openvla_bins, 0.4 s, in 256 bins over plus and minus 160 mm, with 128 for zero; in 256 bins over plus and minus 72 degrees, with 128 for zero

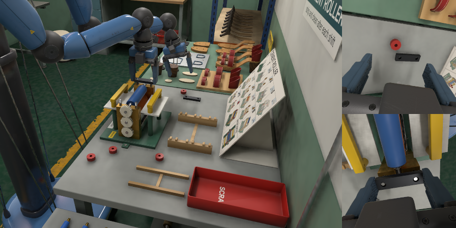R -103 -136 1066, -3 84 54, -97 -15 19, 79. L 43 -194 1261, 25 85 46, 94 -10 -34, 92. Base. Camera 1467, 3 -84 -54

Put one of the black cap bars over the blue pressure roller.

130 131 129 128 128 128 178 128 128 128 128 128 128 249 128 128 128
